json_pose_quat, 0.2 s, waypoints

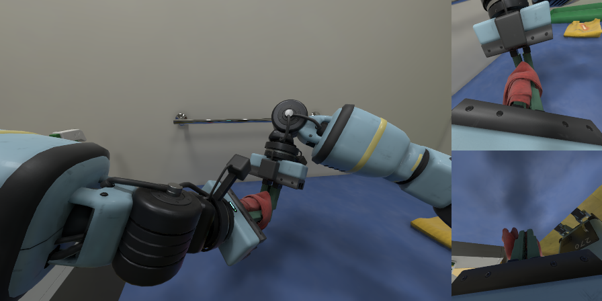R 534 -133 140, -30 31 -90, -77 -63 3, 4. L 522 -112 157, 56 -70 -44, -82 -41 -39, 5. Base. Head -8 18. Camera 265 -13 374, 94 -13 -31, -14 -99 0
{"right": {"position": [0.534, -0.133, 0.140], "rotation": [0.078, -0.881, 0.420, 0.205], "gripper": 0.004}, "left": {"position": [0.522, -0.112, 0.157], "rotation": [0.118, 0.663, -0.530, 0.516], "gripper": 0.005}, "base": [0.000, 0.000, 0.000], "head": [-0.140, 0.315]}

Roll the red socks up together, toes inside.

{"right": {"position": [0.525, -0.128, 0.139], "rotation": [0.102, -0.872, 0.401, 0.263]}, "left": {"position": [0.521, -0.113, 0.159], "rotation": [0.101, 0.693, -0.539, 0.468], "gripper": 0.006}}
